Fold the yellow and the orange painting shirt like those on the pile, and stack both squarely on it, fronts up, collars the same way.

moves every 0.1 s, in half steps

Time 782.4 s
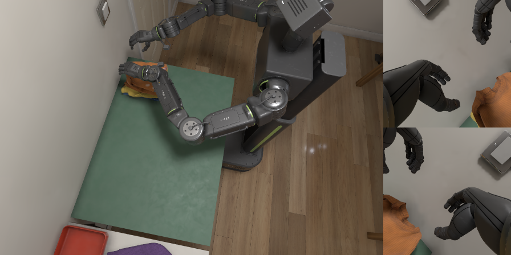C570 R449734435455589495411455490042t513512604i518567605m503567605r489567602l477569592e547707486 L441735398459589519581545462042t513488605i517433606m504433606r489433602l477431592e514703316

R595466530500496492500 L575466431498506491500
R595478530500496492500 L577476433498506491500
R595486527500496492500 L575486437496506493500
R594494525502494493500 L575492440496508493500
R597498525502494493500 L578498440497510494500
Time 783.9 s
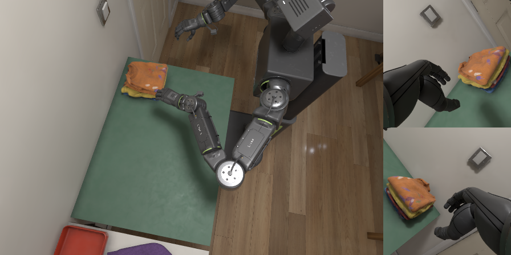C570 R502730449466594493409465479042t513512604i518567605m503567605r489567602l477569592e588696515 L485730364471594520577535447042t513488605i517433606m504433606r489433602l477431592e543691273

hold
hold
L503500500
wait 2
R504500499t500494500i500506500m500505500r500505500l500506500 L504498499t500505500i500496500m500495500r500495500l500496500
R507500499500500497500t500489500i500511500m500511500r500511500l500508499 L507498499499502499500t500510500i500490500m500490500r500489500l500491499
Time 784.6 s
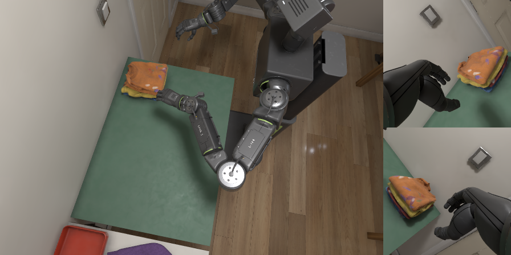C570 R503730450466594493408466479044t513511604i518568605m503568605r489568602l477571592e589695515 L486731364472594520577534446044t513489605i517432606m504432606r489432602l477430592e545691272

R513498496500500494500t500484500i500513500m500516500r500516500l500511497 L511498498496502496500t500515500i500485500m500485500r500485500l500488497
R519498497502500493500t500483499i500517499m500518500r500516500l500511496 L517498498495500494500t500517499i500486500m500483500r500486499l500489496
R523498495502500490500t500487499l500510495 L521498497493500493500t500514498i500487498m500486499r500487499
R526498495503500489500r500506500l500507496 L526498495493500490500l500493497
R529498493503500486500r500503500 L530498494492500488500l500495497
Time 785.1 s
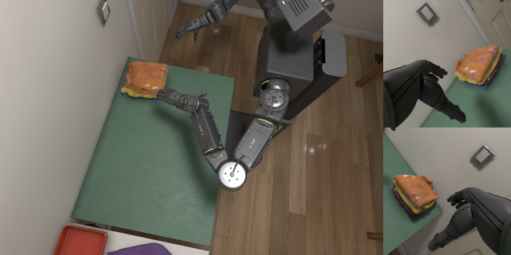C570 R507731449472596493407471479080t512490603i518589604m503589605r489588602l477584588e589694515 L489731363476596516578529445080t512509604i517413605m504411605r489412602l477415588e545690272

R530498494503500486500 L530500494492500488500
R531498493503498486500 L533498494492500488500
R531498493503498486500 L531498496492500488500
R530498494503500486500 L531498496492500488500
R529498493503500486500 L529500496492500488500
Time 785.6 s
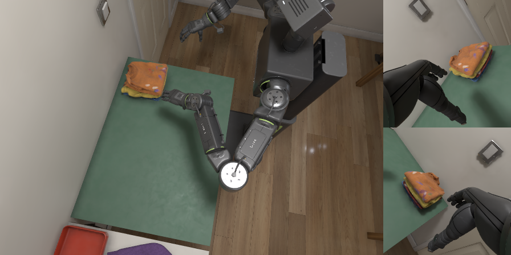C570 R513730448482598496404481478080t512489603i518589604m503589605r489590602l477585587e589693515 L496731362485598511580519444080t512511603i517413605m504410605r489411602l477414587e545689272

R526500493502500487500 L526498495492500488500
R522500494503500489500e492490500 L523498495492500491500
R516498496 L517498498495500494500
R513498496503500494500 L513498499
R509498498500500497500 L507498499499500499500
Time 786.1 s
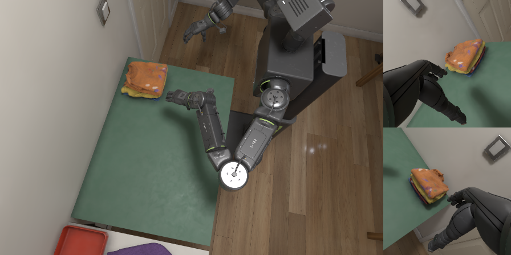C570 R517730447489599498403488478080t512489603i518589604m503589605r489590602l477585587e588691515 L500731361491599506581511443080t512511603i517413605m504410605r489411602l477414587e545688272

hold
hold
L503500500
hold
hold
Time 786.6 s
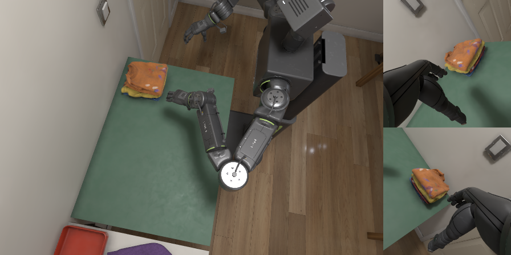C570 R518730446490599498403489478080t512489603i518589604m503589605r489590602l477585587e588691515 L500731361491599506581511443080t512511603i517413605m504410605r489411602l477414587e545688272

hold
hold
hold
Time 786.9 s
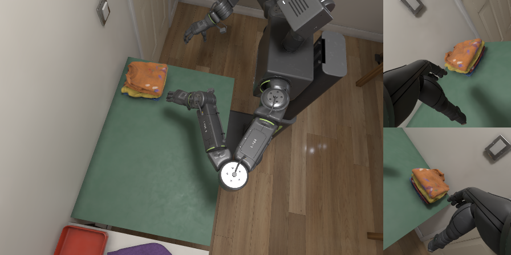C570 R518730446490599498403489478080t512489603i518589604m503589605r489590602l477585587e588691515 L500731361491599506581511443080t512511603i517413605m504410605r489411602l477414587e545688272

hold
hold
hold
hold
hold
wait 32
done
